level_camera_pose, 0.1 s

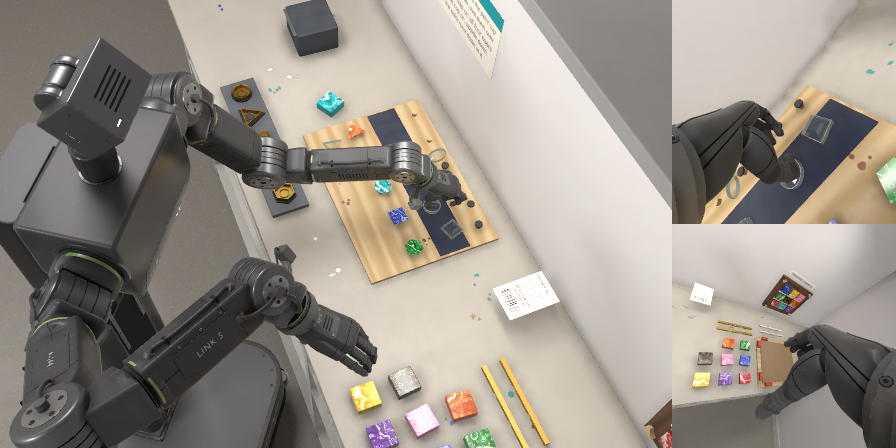R -15 1082 453, 0 100 0, 97 0 -24, 81, tips 13 -10 103, 18 89 104, 3 90 105, -11 90 102, -24 88 86. L 217 1483 956, -1 100 0, -99 -1 -17, 14, tips 14 -21 90, 14 -58 91, 5 -37 62, -9 -33 56, -18 -33 50. Base. Camera 1531, -1 85 52, 100 2 0
R496770363500600500597500476081t500500500i500500500m500500500r500500500l500500500 L554871489499600500401499483014t500500500i500500500m500500500r500500500l500500500 B500500500

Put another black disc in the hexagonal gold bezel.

L570871483500600500402500482014l501500499
